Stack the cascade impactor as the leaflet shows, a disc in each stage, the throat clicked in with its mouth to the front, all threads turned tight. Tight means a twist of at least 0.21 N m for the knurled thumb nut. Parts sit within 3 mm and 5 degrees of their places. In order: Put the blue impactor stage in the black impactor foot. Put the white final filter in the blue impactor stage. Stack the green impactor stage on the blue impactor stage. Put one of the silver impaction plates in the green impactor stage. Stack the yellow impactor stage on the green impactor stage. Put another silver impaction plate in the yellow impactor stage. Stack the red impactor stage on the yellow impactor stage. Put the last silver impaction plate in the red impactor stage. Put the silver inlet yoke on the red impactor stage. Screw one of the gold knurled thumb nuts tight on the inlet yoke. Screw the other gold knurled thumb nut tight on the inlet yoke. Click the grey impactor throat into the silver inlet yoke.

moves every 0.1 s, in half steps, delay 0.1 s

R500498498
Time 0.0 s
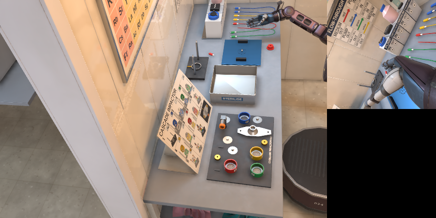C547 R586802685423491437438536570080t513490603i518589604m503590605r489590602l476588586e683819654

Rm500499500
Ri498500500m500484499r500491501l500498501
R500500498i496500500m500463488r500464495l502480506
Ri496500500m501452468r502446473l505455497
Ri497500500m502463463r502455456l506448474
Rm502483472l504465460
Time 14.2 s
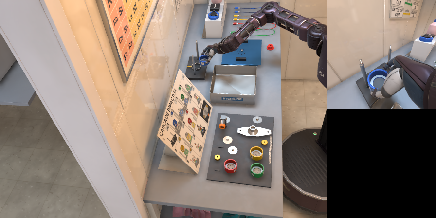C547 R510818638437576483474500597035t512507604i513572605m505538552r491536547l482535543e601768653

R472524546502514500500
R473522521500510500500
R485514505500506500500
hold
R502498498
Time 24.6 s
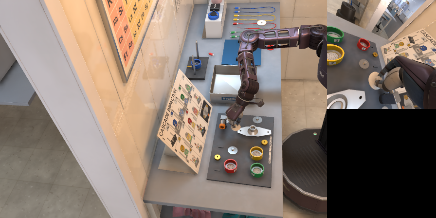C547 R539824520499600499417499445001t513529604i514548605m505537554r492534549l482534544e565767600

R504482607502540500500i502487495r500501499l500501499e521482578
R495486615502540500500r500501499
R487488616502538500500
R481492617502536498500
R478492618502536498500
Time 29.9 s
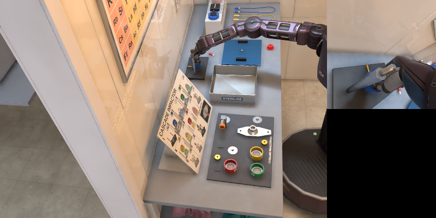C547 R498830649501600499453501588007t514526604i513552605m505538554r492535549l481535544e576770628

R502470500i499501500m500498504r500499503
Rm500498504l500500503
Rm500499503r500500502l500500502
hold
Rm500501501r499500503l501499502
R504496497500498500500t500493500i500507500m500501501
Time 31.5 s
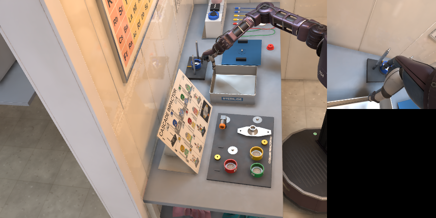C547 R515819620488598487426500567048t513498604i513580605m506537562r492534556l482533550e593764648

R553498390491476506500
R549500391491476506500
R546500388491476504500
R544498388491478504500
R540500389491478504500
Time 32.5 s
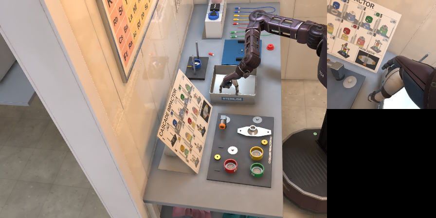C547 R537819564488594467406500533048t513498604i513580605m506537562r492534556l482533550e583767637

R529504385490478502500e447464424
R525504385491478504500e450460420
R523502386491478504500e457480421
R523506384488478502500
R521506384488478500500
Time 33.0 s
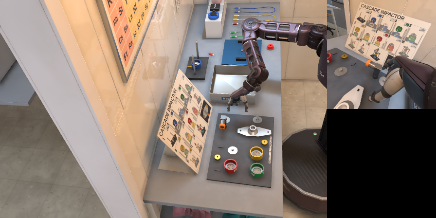C547 R543820534494590457401500514048t513498604i513580605m506537562r492534556l482533550e570764618

R519508384488478500500e477516419
R519508384488478500500
R517506385488478500500
R515510385488478500500e493526418
R515512385486476501500e497524419
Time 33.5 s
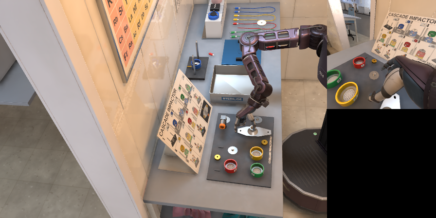C547 R548822505503585448400501495048t513498604i513580605m506537562r492534556l482533550e565769597

R515514383484474499500e502526422
R513518388484474499500e506530426
R512520404483474497500
R511520427485474497500
R506518456487480498500
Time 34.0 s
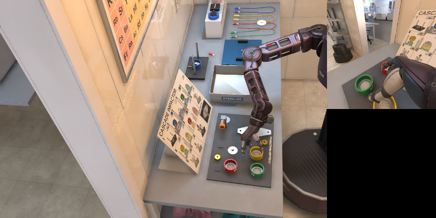C547 R552826479516579440403501474048t513498604i513580605m506537562r492534556l482533550e565776577

R504516477492486500500
R502510491
R502504498498498500500
hold
hold
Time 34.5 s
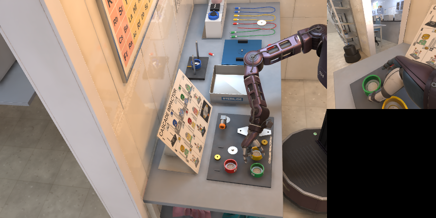C547 R553829473524575438407500464048t513498604i513580605m506537562r492534556l482533550e567779574

R500498500
R503506493
R505522485
R508536478
R509540474
R510538476e513522471
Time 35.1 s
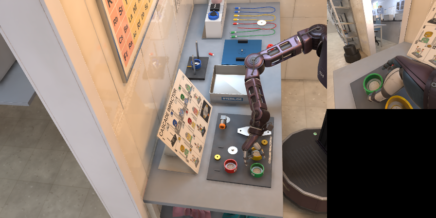C547 R553833470524574438407500464048t513498604i513580605m506537562r492534556l482533550e568783571

R508530480500500500500e512516475
R508518488
hold
hold
R502500500
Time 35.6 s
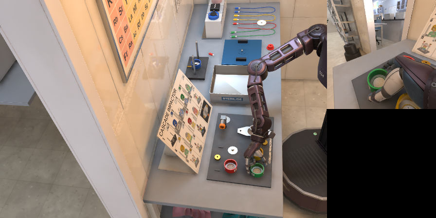C547 R555840466524574438407500464048t513498604i513580605m506537562r492534556l482533550e570787566

hold
Rt500506500i500494500
hold
Ri500494500
Rt500505500i500494500
Rt500505500i500494500
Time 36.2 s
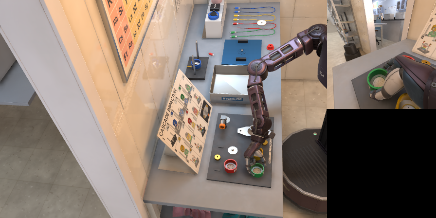C547 R555840466524574438407500464039t513503604i513575605m506537562r492534556l482533550e571787566

Ri500499500
Ri500496500
Rt501510500i501489500m500500498r500500498l500500499
Rt501517499i502481498m500500497l500500498
Rt501518499i502480498r500500497l501500498
R502494500t501520498i501480497m500500497l501500498
R502478502500504500500i501481498m500500497r500500498l501500498
R501456506500510500500r500500498
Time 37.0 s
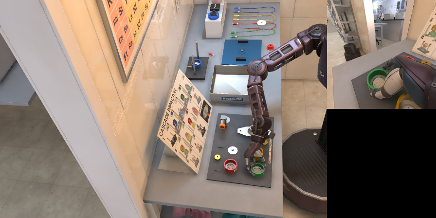C547 R555840466524574438407500464035t513506605i513571605m506537559r492534553l483533548e570787566

R496440523500520500500m500500497r500500498l500500498
R488434547500530500500e483472540
R481438573500534500500m500500498r500500498l500500498e481470561
R477442592500532502500m500500498r500500498e483474572
R475452602500530500500e487476582
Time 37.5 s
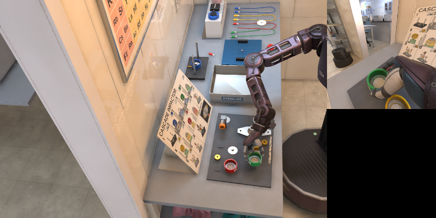C547 R552826475512574434402500482035t513507604i513571605m506537555r492533550l482533545e567781574

R473460605500528500500e492476587
R474470609500528500500m500501499r500501499l500501499e498482588
R474474611502528500500e505486589
R476478612502528500500e510486586
R474482613500530500500e514484587
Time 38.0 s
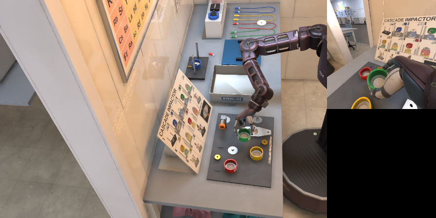C547 R545817499496574433400500505035t513507604i513571605m506537553r492534549l482533544e565776596

R476486612500528500500r500501499l500501499
R476488612502528500500
R476490612502528500500
R476494612500530500500e535490577
R477496614500530500500r499501499e539486576
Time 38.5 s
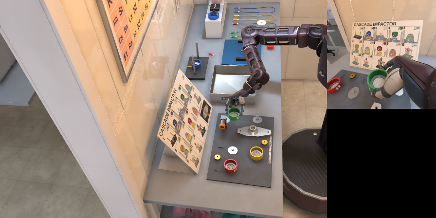C547 R537813531479574437405500532035t513507604i513571605m506538553r492535547l482535543e571774618

R478494612500528500500e542486571
R478496612502528500500e546490571
R476496612502528500500e549494564
R478498610500528500500e550492558
R476500612500530500500e552490557
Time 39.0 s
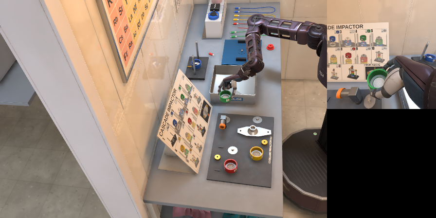C547 R530812560464575444416500555035t513507604i513571605m506538553r491536547l482535543e582771636

R478498610500528500500e550490548
R476500612502528500500e549490544
R476500612502526500500
R474500613500526502500
R476500608500526502500
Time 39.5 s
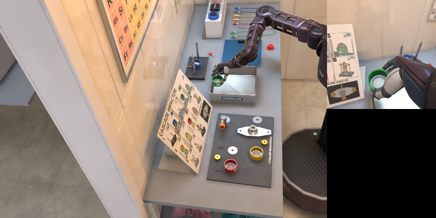C547 R524813589452575455432500573035t513507604i513571605m506538553r491536547l482535543e595769649

R476500608500526500500
R474500609500526500500
R472500609500526500500
R472502609502526500500
R470502609502526500500
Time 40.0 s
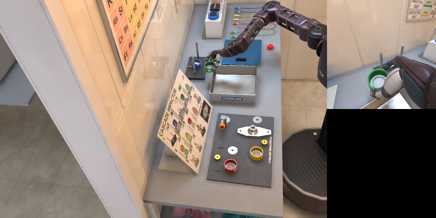C547 R516813618442574466450501587035t513507604i513571605m506538553r491536547l482535543e604768655

R469502606500526502500
R466504600500528502500
R467508584502530500500
R470510559502530500500
R477512529500524500500e468504482
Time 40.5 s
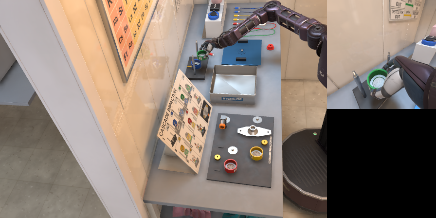C547 R507815645436575481472500596035t513507604i513571605m506538553r491536547l482535543e603768655

R483510507500518502500e470502481
R492504500
hold
R502500498
hold
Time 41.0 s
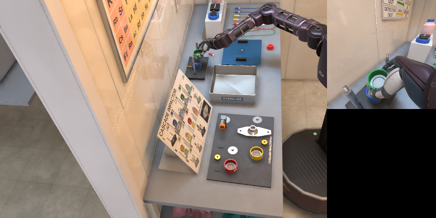C547 R503817649434574490485500599035t513507604i513571605m506538553r491536547l482535543e598769651

hold
hold
R493508497
R483520497500500498500
R477530498
R479532498
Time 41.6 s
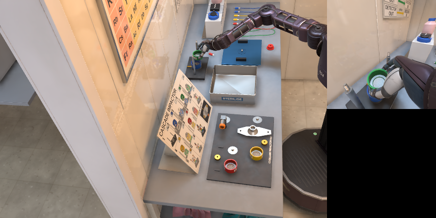C547 R502818649434574490485500599035t513507604i513571605m506538553r491536547l482535543e596770650

R487530496t502519498
R495524497
R500518498
R502512500
R502506498
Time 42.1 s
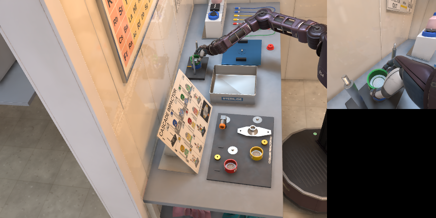C547 R498827648435575489485501599035t513507605i513571605m506538553r491536547l482535543e592772647

hold
hold
hold
R500500500500502500500t501510500i501490500
R502498500t499500500i500499500
R508488499500502500500t500498500i500502500
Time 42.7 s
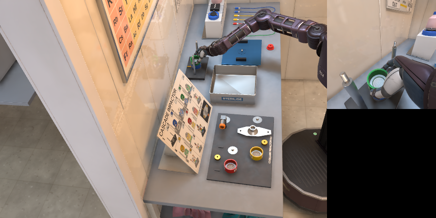C547 R498827648434575490485500599036t514506605i513571605m506538553r491536547l482535543e592773646

R516476501t500496500i500504500
R525464501t500491500i500510500m500499502r500500501l500500501
R527460501m500500505r500498505l500499504
R518472501t500495500i500505500m500500505r500499504
Rm500500505r500498504l501498504
